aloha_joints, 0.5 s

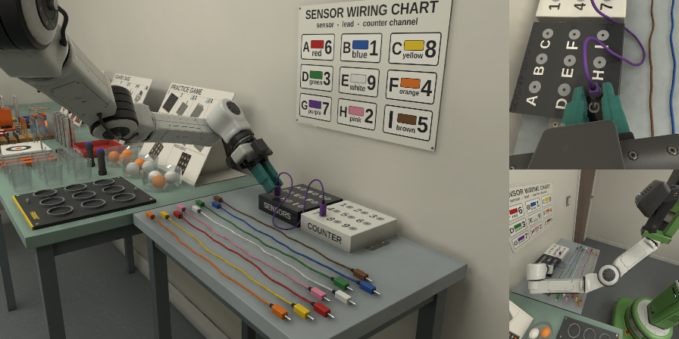R joints -61 57 73 44 -102 -80 98, 885 199 66, 24 -67 -71, -94 -34 0, 21. Torso joints 482. Base. Camera 289 -680 418, 50 82 -28, 85 -52 0
[-1.059, 1.002, 1.276, 0.763, -1.773, -1.396, 1.707, 0.22, 0.482, 0.000, 0.000, 0.000]

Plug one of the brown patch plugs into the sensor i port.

[-1.111, 1.066, 1.304, 0.844, -1.773, -1.437, 1.640, 0.22, 0.482, 0.000, 0.000, 0.000]
